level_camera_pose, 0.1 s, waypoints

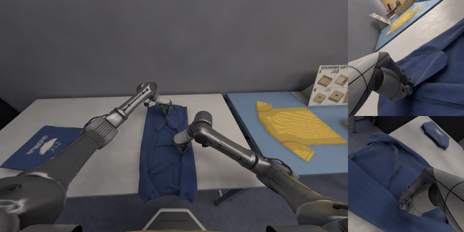R 47 609 320, 14 99 0, -99 14 -3, 0, tips 18 45 135, 26 54 136, 5 52 136, -11 51 132. L -49 603 604, 8 100 1, -99 9 -11, 0, tips 17 -42 135, 26 -54 136, 7 -55 137, -11 -52 132. Base. Head 0 46. Camera 645, 0 72 69, 100 0 0
R512652330514599500401514497000t500500500i500500500m500500500r500500500 L488651401508600501401509489000t500500500i500500500m500500500r500500500 B500500500 E500500

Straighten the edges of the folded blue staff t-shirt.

R511652330t505539478i493477488m500487492r500501500 L486649401509600501401509489000t506458478i493522489m497516491 B501500500 E504500
